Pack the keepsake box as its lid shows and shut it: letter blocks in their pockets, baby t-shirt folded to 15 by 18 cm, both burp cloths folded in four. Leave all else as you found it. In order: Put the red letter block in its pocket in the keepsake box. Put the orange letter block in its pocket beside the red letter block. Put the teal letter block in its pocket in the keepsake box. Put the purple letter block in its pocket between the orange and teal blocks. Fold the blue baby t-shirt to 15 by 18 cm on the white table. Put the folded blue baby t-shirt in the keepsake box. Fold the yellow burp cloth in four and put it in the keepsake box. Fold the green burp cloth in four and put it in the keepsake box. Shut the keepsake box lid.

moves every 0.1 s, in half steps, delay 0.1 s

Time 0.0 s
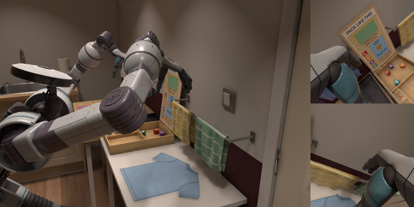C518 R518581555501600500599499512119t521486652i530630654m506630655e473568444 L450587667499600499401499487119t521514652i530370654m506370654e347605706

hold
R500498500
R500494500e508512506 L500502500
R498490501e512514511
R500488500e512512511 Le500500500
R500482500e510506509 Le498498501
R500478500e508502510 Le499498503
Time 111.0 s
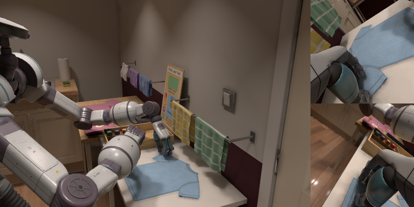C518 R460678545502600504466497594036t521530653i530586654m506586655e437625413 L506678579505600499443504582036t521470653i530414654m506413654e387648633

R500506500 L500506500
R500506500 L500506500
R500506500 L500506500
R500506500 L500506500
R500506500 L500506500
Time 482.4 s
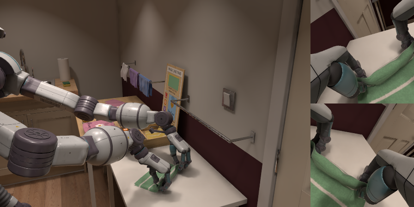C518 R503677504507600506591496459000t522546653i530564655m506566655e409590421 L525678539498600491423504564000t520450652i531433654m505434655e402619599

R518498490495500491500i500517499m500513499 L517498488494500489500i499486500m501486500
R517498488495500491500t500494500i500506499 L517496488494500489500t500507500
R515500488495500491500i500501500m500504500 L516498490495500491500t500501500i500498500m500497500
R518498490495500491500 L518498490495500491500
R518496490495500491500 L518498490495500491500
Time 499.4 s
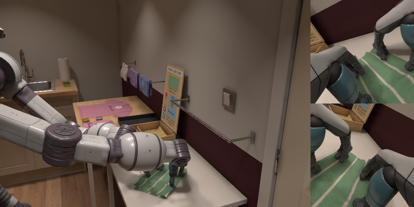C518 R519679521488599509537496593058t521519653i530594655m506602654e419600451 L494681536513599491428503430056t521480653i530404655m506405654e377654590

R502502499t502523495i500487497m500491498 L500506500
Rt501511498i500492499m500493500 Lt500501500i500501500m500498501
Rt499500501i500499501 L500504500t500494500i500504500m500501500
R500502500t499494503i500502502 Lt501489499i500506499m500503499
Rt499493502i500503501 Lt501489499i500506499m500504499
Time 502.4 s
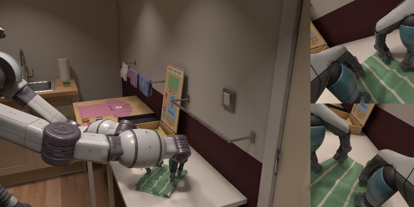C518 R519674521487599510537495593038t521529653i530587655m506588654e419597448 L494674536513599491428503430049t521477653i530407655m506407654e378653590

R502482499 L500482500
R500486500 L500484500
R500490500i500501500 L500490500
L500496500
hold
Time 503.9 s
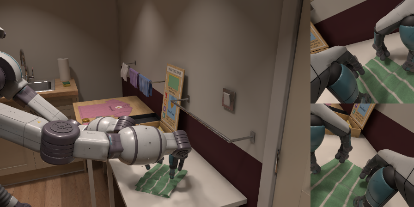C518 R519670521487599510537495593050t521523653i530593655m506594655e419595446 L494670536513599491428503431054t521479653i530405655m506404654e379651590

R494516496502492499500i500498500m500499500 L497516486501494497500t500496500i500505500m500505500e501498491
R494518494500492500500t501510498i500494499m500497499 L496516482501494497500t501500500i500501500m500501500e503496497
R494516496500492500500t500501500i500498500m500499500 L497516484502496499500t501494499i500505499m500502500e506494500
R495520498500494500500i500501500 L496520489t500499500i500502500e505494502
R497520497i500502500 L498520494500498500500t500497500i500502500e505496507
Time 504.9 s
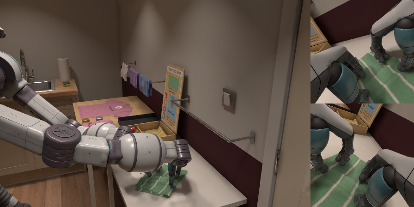C518 R517678520487599510530494595039t521529653i530587654m506588654e419600450 L493679531514599493432505427036t522469653i530413654m506412654e380651589

hold
Lt500501500
hold
L500502500
R500504500 L500504500
L500506500
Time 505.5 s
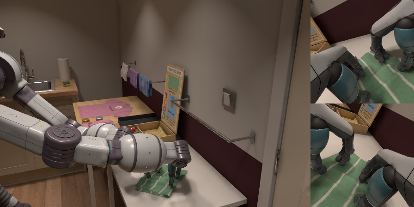C518 R517679520487599510530495595039t521528653i530587654m506588654e419601450 L493680531514599493432505427039t521471653i530412654m506412654e380651589

R498506501 L502508499
R498508501 L502508499
L502508499
Rt500499500 L502510499
hold
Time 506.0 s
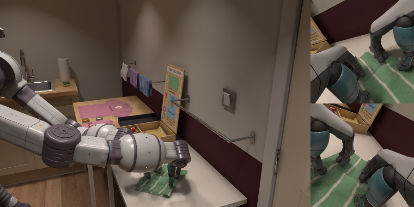C518 R517679520487599509530495595039t521529653i530587654m506588654e419601450 L493681531514599492432504427039t521471653i530412654m506412654e379651588

hold
L502508499t500501501
R500510500m500499500
hold
R500508500
Lt501502500
hold
Lt501503500
Lt501503501
Rt500501500i500499500m500498500 Lt501500500i500501500m500501500
R502508499500500500500t500504500i500496500m500495500 L501508502500500500500t501496500i500504500m500505500
L501510502498500501500
R500510500t500504500i500496500m500495500 Li500504500m500505500
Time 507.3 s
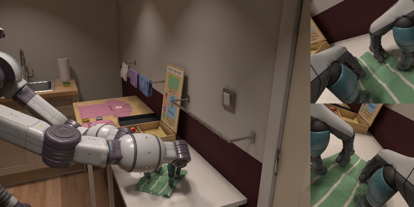C518 R517679520487599509530495595036t521529653i530586654m506586654e419601451 L493681531514599492432504427037t521470653i530414654m506413654e379651588

R500510500501500502500t500504500i500496500m500495500 L503508501t500497500i500504500m500504500
R500508500i500496500 Lt500497500i500504500m500504500
Rt500504500i500496500m500496500 Lt500497500i500504500m500504500
Rt500504500i500496500m500496500 Lt500496500i500504500m500504500
Rt500504500i500496500m500496500 Li500504500m500504500
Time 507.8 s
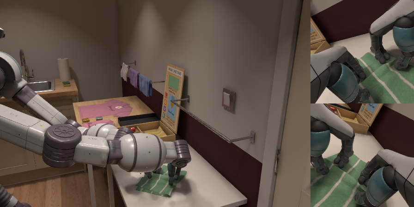C518 R517679520486599509530495595025t522534653i530579654m506579654e419601451 L493681531514599491432503427026t522466653i530420654m506420654e379651589

Rt499504500i500496500m500496500 L500510500t499496500i500504500m500504500
R502510499t499504500i500496500m500496500 Lt499496500i500504500m500504500
Rt499504500i500496500m500496500 Lt499496500i500504500m500504501
Rt499505500i500496500m500496500 Lt500496500i500504500m500504501
R501510497t500505500i500495500m500496500 Lt500496500i500504500m500504500
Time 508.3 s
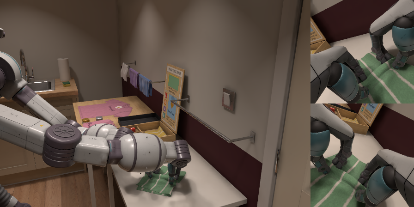C518 R517679520486599509530495595014t522539653i530574654m506574654e419601451 L493681531514599491432503427016t522462653i529426654m506426654e379651588

Rt500505500i500495500m499496501 Lt500496500i500505500m500504500
Rt500505500i500495500m499496501 Lt500495500i500505500m500504500
Rt499505500i500494500m500496501 Lt500495500i500505500
R501510497t500506499i500494499m500501500 Lt499495500i500506500m499501501
R501510496498500501500t500502499i500492499 Lt499494500i500506500m499499501
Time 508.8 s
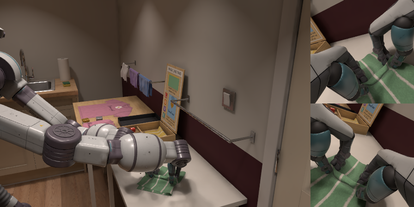C518 R517679520486599509530495595004t522543654i530568656m506568655e419601451 L493681531514599492432504427004t522456654i530432655m506431654e379651588

Rt501513496i499491497m500496498 Lt499493499i500507498
R503510497t502523492i499485494m500491497 L501512502t500491497i500508497m500502499
Rt503532488i499480491m501488496 Lt501481494i499514495m501507498
L501510502t502471488i499521491m501510496
Lt503469487i499523490m501510496
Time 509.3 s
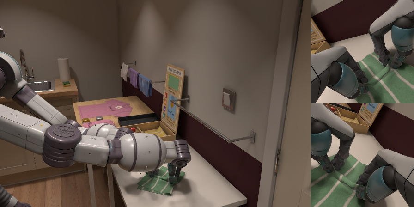C518 R517679520486599509529496595001t522544654i533565655m506566654e419601451 L493681531514599492432504427001t522454654i530434656m506432654e379651588

Rt502532487i491484492
Ri490485493
Ri492483492
Ri496481491
hold
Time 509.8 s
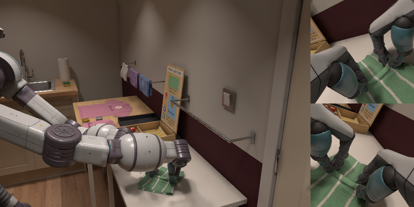C518 R517679520486599509530496595001t521544654i533565655m506566654e419601451 L493681531514599491432504427000t521453654i528434655m507434654e379651588

Ri493482492
hold
R501506497 L501504502
R503496497502500499500i497480491 L499492503501498504500
R505482496t504531488 L499476503
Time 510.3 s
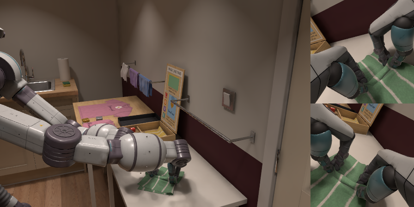C518 R516679520486599509529496595001t521545654i530566655m506566654e419601451 L493681531514599491432504427000t521453654i528434656m507435653e379651588

R505464496501500497500i501479491 L498458501
R503450497 L498450501502500499500
R501446497 L498446501
R501448497 L498448501502502499500e517482505
R501450497502502499500m500491495 L500450500502504499500e518482509
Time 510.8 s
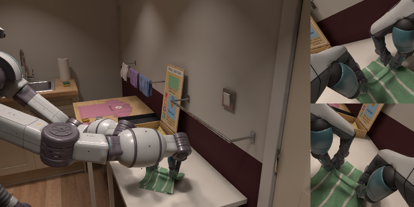C518 R517670520487599509529495595000t521545654i529566655m506566654e419597446 L493670531514599493432504427000t521453654i528434656m507435653e382649588

R499448498502506499500e498470471 L501452502503504501500
R499450496502506499500e496470470 L499450504503504501500
R497446499502506499500 L498446507502506499500
R492452503502508499500 L496454514502510499500
R491452510504512499500 L496454520503512497500
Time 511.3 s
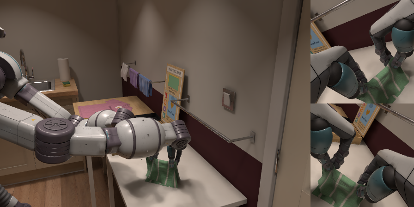C518 R516657519488599511533493594000t521545654i529566655m506565654e418590439 L493657532514599494429506430000t521453654i528434656m507435653e386644590

R489452512503516497500 L496456525503514497500
R486458513503518497500 L493460528504516499500
R484458516503518497500e486470460 L492460530504518499500
R482460521504518499500e486470465 L490462533502518499500
R481462524506518498500e487472469 L492464537501518497500
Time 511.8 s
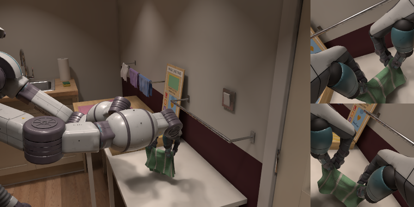C518 R513645523492599515545491589000t521545654i529566655m506566654e415584429 L492645538516599495421510440000t521453654i528434656m507435653e387642599

R479470526505518496500 L489470540503518497500
R476474529503516497500 L487476543504516499500e491498558
R474480534503514497500 L487482547502514499500t504470488e491492567
R475482536503514497500 L485484550501514497500e487490572
R473486539501514497500 L484486550501516497500e481494568
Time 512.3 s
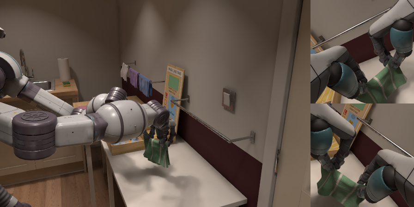C518 R507637531497598519558486580000t521545654i529566655m506566654e412577423 L489638549517598495413513453000t521453654i528434656m507435653e385641613

R474488541501514497500 L483490548501516497500e478500558
R474490541503514497500 L483490548501514497500e475502555
R473488539503514497500 L485490548501514497500e474500553
R473488539503514497500 L485490550501514497500e474500553
R474488541501514497500 L484490550501514497500e472498554
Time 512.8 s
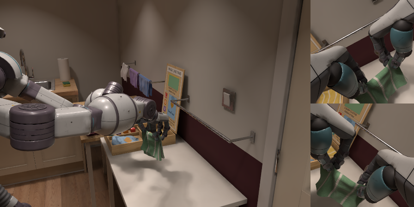C518 R501634541502598521567483572000t521545654i529566655m506566654e412570422 L485634561520598494408517465000t521453654i528434656m507435653e379640629

R472492541501514497500 L484490550501514497500
R474490541501514496500 L485488550501514497500
R473496539501514497500 L483494548501514497500
R477494542503512497500 L483494548501512497500
R477496542501510497500e511504519 L484496550501508497500
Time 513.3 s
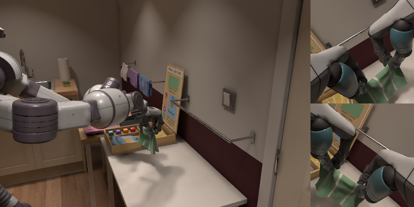C518 R494631552508597521576480562000t521545654i529566655m506566654e414567424 L480632574522597493404520478000t521453654i528434656m507435653e371640643

R477498544501508497500e512502523 L484498552502506499500
R478498546501506497500 L484500550502506499500
R478500546501506497500 L484500550499506498500
R479500543499506498500 L485502548499506498500e463492545
R481500536499504498500 L485502543499506498500
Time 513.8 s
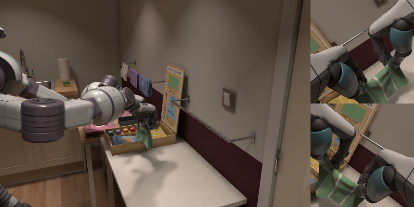C518 R488630564512597522579477556000t521545654i529566655m506566654e417569430 L476631586523597493404522485000t521453654i528434655m507435653e362639654

R485500531501504497500 L488498534
R488502521 L491500524500502500500
R495500510500502500500 L497500516502502499500
R499500503
R500502500
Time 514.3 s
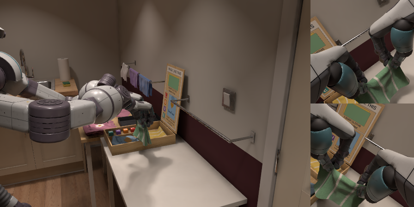C518 R484630572514596522581476553000t521545654i529566655m506566654e419572435 L473631594524597492403523488000t520453654i528434656m507435653e356638661

hold
hold
hold
hold
hold
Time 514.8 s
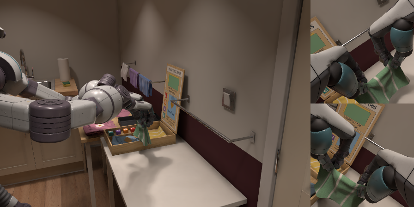C518 R484630572514597522581476553000t521545654i529566655m506566654e419572436 L473631595524597493403523488000t520453654i528434655m507435653e356638661

hold
R496502508 L495502510
R492502520 L492502520
R488504532e510500522 L488504532
R486504539499500498500e512500528 L487504541
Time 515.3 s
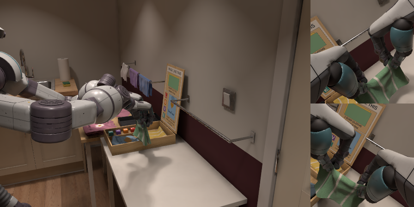C518 R483631574514597522581476553000t521545654i529566655m506566654e419572437 L473631596524597493403523488000t520453654i528434655m507435653e354638663

R485506541e511506532 L483504544
R485504541e509508533 L483504542
R485504541e509508533 L485504541499500498500
R483506542e511510532 L485506541
R483508542502500499500e511510530 L483508542
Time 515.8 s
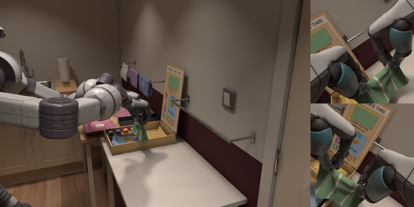C518 R479632584515596522581476553000t521545654i529566655m506566654e422573446 L469632607525597493404524488000t520453654i528434655m507435653e346636670

R483504542 L483504544502500499500
R485504541 L485504541
R483510542499500498500 L484510539
R485512541 L485512541
R487512543e507510538 L487514543499500498500
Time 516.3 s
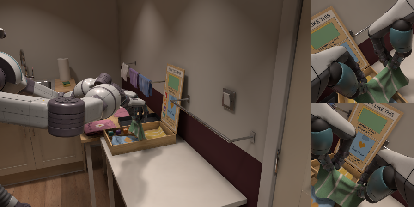C518 R475633594515596523581475553000t521545654i529566655m506566654e425576455 L465634617526596493404525489000t520453654i528434655m507435653e337634677

R489514540501500497500e506508536 L487512543
R487514541 L487516541
R487518541 L487516541502500499500
R489518540 L489518540e462482524
R492520539501500497500 L492520539501500497500
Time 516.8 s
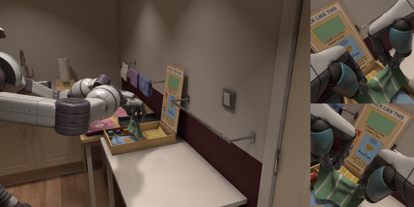C518 R471637606516596523580473553000t521545654i529566655m506566654e426580465 L461638629526596494404526489000t520453654i528434655m507435653e327631683

R496524537 L494524538
R501530534501500496500 L500530536501500496500
R508530529502500495500 L509530533502500495500
R517530526502500493500e498522526 L517530526502500495500
R526528521502500493500e498518524 L524528521502500493500
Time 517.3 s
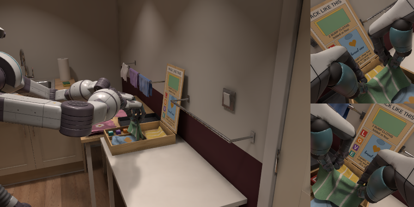C518 R471644616519595524580471553000t521545654i529566655m506566654e426586474 L461645638529595495405529489000t520453654i528434655m507435653e319629686

R534522518504500492500e497516522 L532524519502500493500
R535522515504500492500 L536520517502500493500
R538520512504500492500 L539518514504500492500
R538520512504500492500 L539518514504500492500
R538520512504500492500 L536518513504500492500
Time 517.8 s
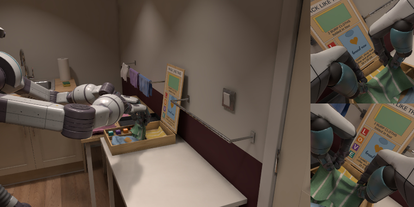C518 R480650621525593526577465553000t521546654i529566655m506566654e426591479 L469651643535594496407534490000t520453654i528434655m507435653e321633683

R536522513504500492500 L534520513504500492500
R536522513503502490500e496518520 L534524513503500490500
R536522513503500490500e496518520 L537524515503500490500
R536522513503500490500e494524519 L537522515503500490500
R537522510503500490500e490530520 L536520513503500490500
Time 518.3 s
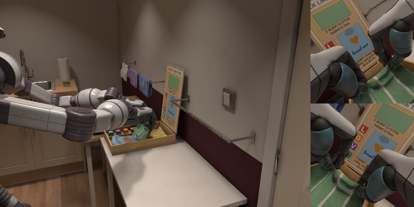C518 R490655625531591528575458552000t521546654i529566655m506566654e425596485 L479656647541591499409541491000t520453654i528434655m507435653e325637679

R537524510505500490500e490530520 L534522513505500490500
R536522513505500490500 L534522513504500488500
R536524511503502490500 L536522513502500489500
R538520512504502488500 L537518515503500490500
R538518512504500488500 L537518515505500490500
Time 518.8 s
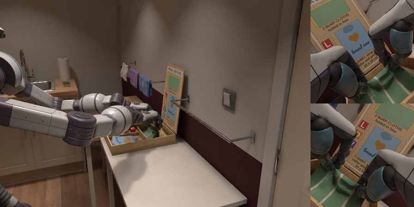C518 R499661628537587531572452550000t521546654i529566655m506566654e422603491 L488661650548588501413548492000t520453654i528434655m507435653e329642674

R538520512505500490500 L537518515505498490500
R536512511503500490500 L534514512503498490500
R529510509502500493500 L529508511502500493500
R523504507502500495500e495506521 L522504509
R515504506 L515502507501500497500
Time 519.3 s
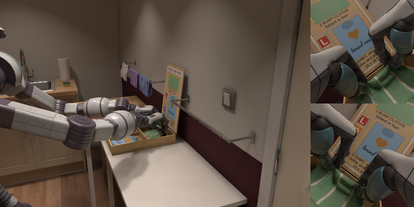C518 R509665632545583533567444549000t521546654i529567655m506566654e419610498 L499666654556583504417556493000t520453654i528434655m507435653e334645668

R509502501
hold
hold
hold
R496490499 L496490499501500502500
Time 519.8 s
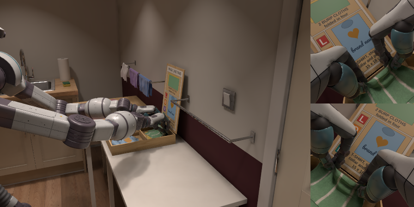C518 R511665632546582534566443548000t521546654i529567655m506566654e418610500 L501666655556582504418557494000t520453654i528434655m507435653e336645668

R490478497499500503500 L490478497499500504500
R485464493496500508500 L483466495498500507500
R478460491495500510500 L476460491496500508500
R473458490497500510500 L471458489497500510500
R471462489497500510500e518454473 L469462490495500510500
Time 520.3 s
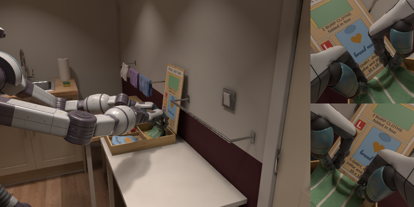C518 R508659631543584533569446549000t521546654i529567655m506566654e421604497 L498660653553585503416553493000t520453654i528434655m507435653e335642671

R468464486495500510500e518450473 L469464490495500510500e489472529
R466464487495500510500e514454474 L467464490497500510500
R466466487495500510500e512460475 L466464488497500510500
R466468487495500510500e511462477 L464468487495500510500
R464470487498500511500e509464478 L463472485495500510500
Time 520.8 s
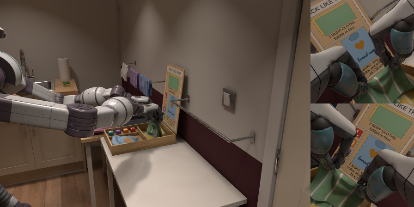C518 R499650628536589530573454551000t521546654i529567655m506566654e425593490 L489650650546589501412546491000t520453654i528434655m507435653e332636677

R463472485498500511500 L462472488497500510500
R459480485495500510500 L459480485498502511500
R456486483495500510500 L456486483496502512500
R456488483495500510500e505476477 L454488484495500510500
R456488483497500510500e504476480 L456490483497500510500
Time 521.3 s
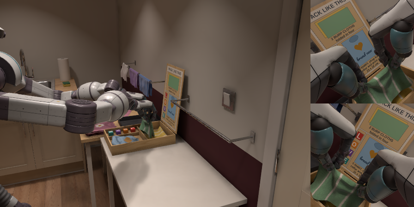C518 R487644624527592527577463552000t521546654i529566655m506566654e427587483 L477644646537593497407536490000t520453654i528434655m507435653e328631682

R454494484497500510500 L457494485497500510500
R456498483497500510500 L457498485497500510500
R457512485497498510500 L457512485497500510500
R464520489 L464520487
R487530494500500500500e499514496 L485530494500500500500
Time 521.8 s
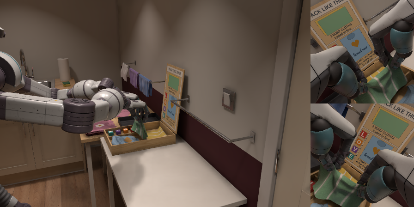C518 R475644619520595525579470553000t521546654i529566655m506566654e427584478 L465645642530595495405529489000t520453654i528434655m507435653e322628686

R510534503501500496500 L510534503502500495500
R529532509501500491500 L527534512502500493500
R536530513503500490500 L537530515503502490500
R539528514503500490500 L539528514503500490500
R536530513504500492500e495526521 L536528513503500490500
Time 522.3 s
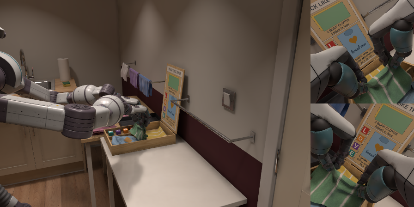C518 R480652621525593526577465552000t521546654i529567655m506566654e426590479 L470653643535594496407535490000t520453654i528434655m507435653e320633684

R536530513504500492500e495524521 L536530513503500490500
R536532513503500490500e492530520 L537530515503500490500
R536534513503500490500e490534520 L536532513504500492500
R536532513503500490500e491532522 L535530515504500492500
R536532511503500490500e491532522 L534530513503500490500
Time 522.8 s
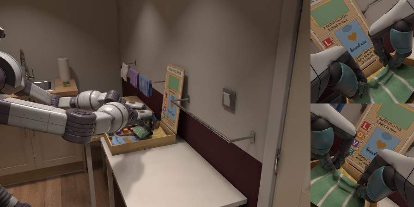C518 R490660625531591528575458552000t521546654i529567655m506566654e424597485 L480661647542591499409541491000t520453654i528434655m507435653e324638679

R536532513503500490500e489534523 L534532513503500490500
R539528514505500490500e488532527 L539528514505500490500
R541524513504502492500e486530528 L539524514504500492500
R536518513504502492500e488526527 L536520513504500492500
R531516510502500493500 L530516513
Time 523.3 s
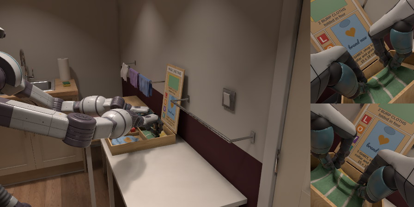C518 R500667628538587531572451550000t521546654i529567655m506566654e422605492 L490668650548588501413548492000t520453654i528434655m507435653e328642673

R524510509502500495500 L523510511502500495500
R517506507502500495500 L517504507
R509504501501500497500 L508504504
hold
hold
